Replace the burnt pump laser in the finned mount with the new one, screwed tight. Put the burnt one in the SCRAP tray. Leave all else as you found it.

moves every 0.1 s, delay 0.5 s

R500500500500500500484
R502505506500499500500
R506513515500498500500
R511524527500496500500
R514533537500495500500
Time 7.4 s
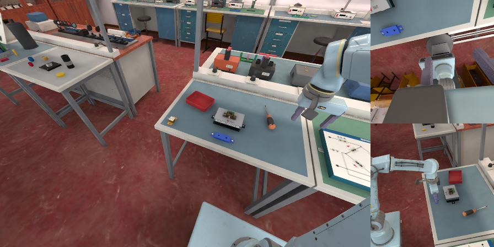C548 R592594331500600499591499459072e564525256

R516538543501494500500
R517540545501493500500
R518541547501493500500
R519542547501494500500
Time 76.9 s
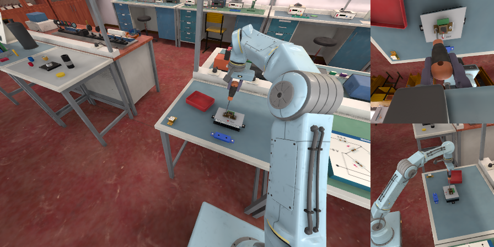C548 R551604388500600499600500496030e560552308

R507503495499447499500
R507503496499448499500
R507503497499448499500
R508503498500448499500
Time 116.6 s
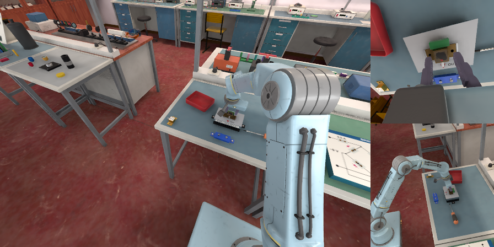C548 R556638387510597522591500458038e552549305

R500515500500499500500
R502514499
R503507498
hold
R501501500
hold
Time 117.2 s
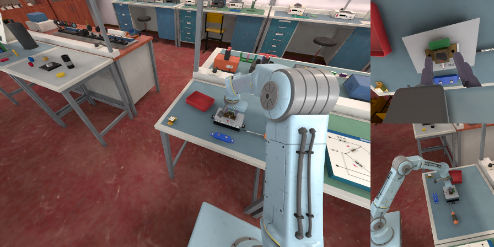C549 R556642387510597522591500459038e552550306

hold
R500500500500500500486
hold
hold
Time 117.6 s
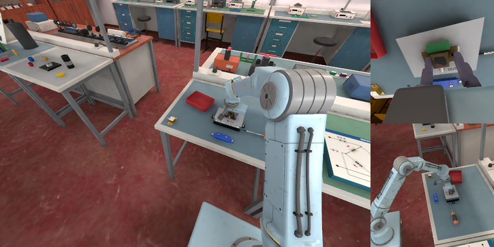C548 R557643387510597522591500459038e552550306

hold
R500500500500500500492
hold
hold
R500500500500500500504
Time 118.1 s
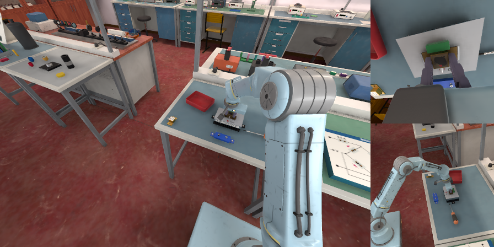C548 R557643387510597522591500459028e552550306

hold
hold
hold
hold
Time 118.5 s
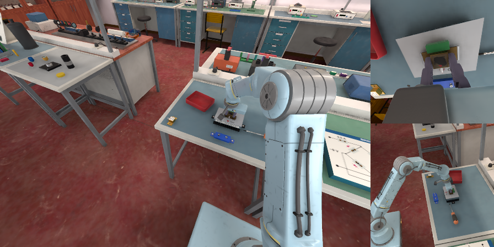C548 R557643387510597522591500459028e552550306

R500492500
R499484501
R494484505500496500500
R487491513500491500500
R476497524500483500500
R465501534501477500500
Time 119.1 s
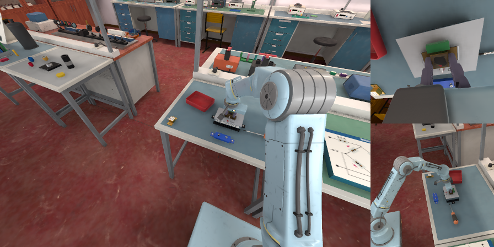C549 R557641387510597522591500459028e553550306

R459503541501472500500
R458503543501471500500
R462503540501473500500
R466503534500476500500
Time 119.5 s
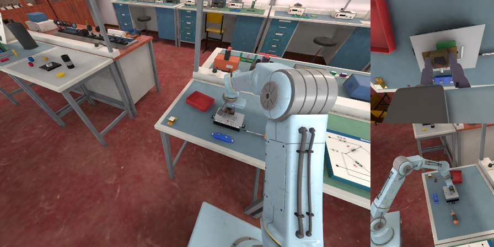C548 R551637393506597523596500472028e552552308

R471503530500479500500
R475506526501482500500
R482508519501487500500
R491510510500493500500
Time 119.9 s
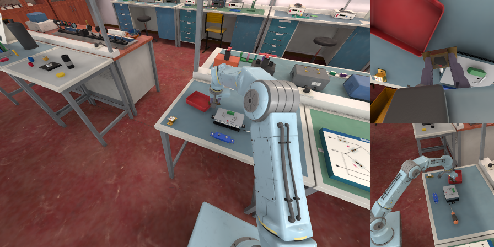C549 R533639410497597524599500514028e550567321

R497509504
R500504501
hold
R500500500
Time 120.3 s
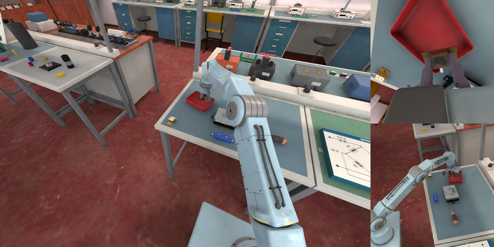C549 R522641421491597522592500540028e544586330

hold
R500504500
R500511500
R500518500
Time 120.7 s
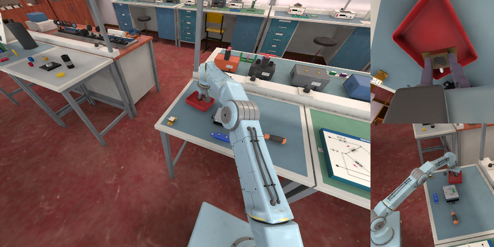C548 R521644423490597522591500542028e543589332

R500519500
R500516500
R500512500
R500506500
R500502500
hold
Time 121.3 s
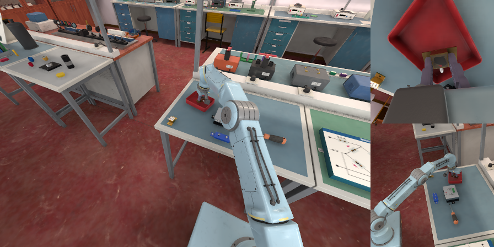C549 R521649422490597522591500542028e543591332

hold
R500501500500500500510
R500501500500500500507
hold
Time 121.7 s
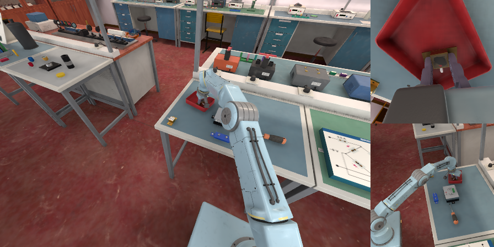C548 R521653423490597522591500542028e544592332

hold
hold
hold
R498493499501500500508
R497485499
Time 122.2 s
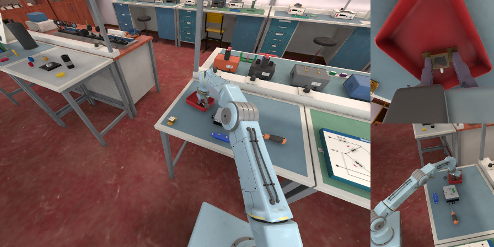C548 R521654423490597522591500542035e544592333

R498476499
R500472500
R498475498499504500500
R495484495498511500500
R488493490497522500500
R483497485496533500500
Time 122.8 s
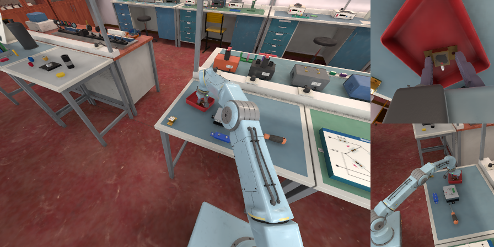C548 R521649422490597522591500542043e543589332

R479500482495540500500
R478501480495544500500
R476501479495545501500
R475501478495547502500
